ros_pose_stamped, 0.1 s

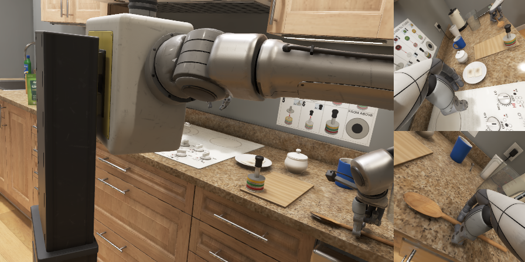R 575 -310 2, 0 -1 -100, 95 31 0, 1, tips 18 38 122, 19 62 124, 7 49 68, -11 47 60. L 532 365 207, 0 0 -100, -70 71 0, 32, tips 15 -27 134, 25 -75 135, 7 -75 135, -12 -75 132. Base. Camera -211 -722 424, 51 83 -25, 86 -50 10
right_pose: {position: {x: 0.5748, y: -0.3097, z: 0.0021}, orientation: {x: 0.588, y: 0.809, z: -0.002, w: 0.002}}
right_gripper: {position: 0.0012}
right_thumb: {thumb_x: 0.0176, thumb_y: 0.0378, thumb_z: 0.1218}
right_index: {index_x: 0.0193, index_y: 0.0618, index_z: 0.1237}
right_middle: {middle_x: 0.0070, middle_y: 0.0486, middle_z: 0.0676}
right_ring: {ring_x: -0.0107, ring_y: 0.0466, ring_z: 0.0602}
left_pose: {position: {x: 0.5320, y: 0.3648, z: 0.2073}, orientation: {x: -0.380, y: 0.925, z: 0.000, w: 0.002}}
left_gripper: {position: 0.0317}
left_thumb: {thumb_x: 0.0147, thumb_y: -0.0270, thumb_z: 0.1343}
left_index: {index_x: 0.0245, index_y: -0.0751, index_z: 0.1352}
left_middle: {middle_x: 0.0068, middle_y: -0.0746, middle_z: 0.1352}
left_ring: {ring_x: -0.0116, ring_y: -0.0754, ring_z: 0.1317}
base: {forward: 0.0000, left: 0.0000, turn_left: 0.000}

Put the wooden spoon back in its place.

right_pose: {position: {x: 0.5746, y: -0.3095, z: 0.0022}, orientation: {x: 0.588, y: 0.809, z: -0.002, w: 0.002}}
right_gripper: {position: 0.0024}
right_thumb: {thumb_x: 0.0176, thumb_y: 0.0368, thumb_z: 0.1218}
right_index: {index_x: 0.0193, index_y: 0.0628, index_z: 0.1238}
right_middle: {middle_x: 0.0070, middle_y: 0.0478, middle_z: 0.0683}
right_ring: {ring_x: -0.0107, ring_y: 0.0467, ring_z: 0.0601}
left_pose: {position: {x: 0.5321, y: 0.3648, z: 0.2073}, orientation: {x: -0.380, y: 0.925, z: 0.001, w: 0.002}}
left_gripper: {position: 0.0319}
left_thumb: {thumb_x: 0.0144, thumb_y: -0.0268, thumb_z: 0.1343}
base: {forward: 0.0000, left: -0.0001, turn_left: 0.000}
